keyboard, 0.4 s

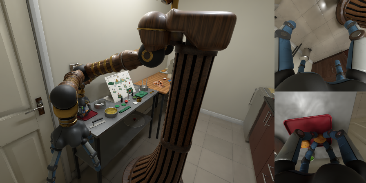R -448 708 1051, 0 100 0, -99 0 -11, 34, tips 0 -27 178, 26 0 178, 0 27 178, -27 0 178. L -228 491 406, 0 100 0, 32 0 95, 195, tips 0 110 179, 110 0 179, 0 -110 179, -110 0 179. Base. Camera 731, 3 40 92, 100 -6 0

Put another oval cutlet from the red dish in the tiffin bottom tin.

R> r16 x4
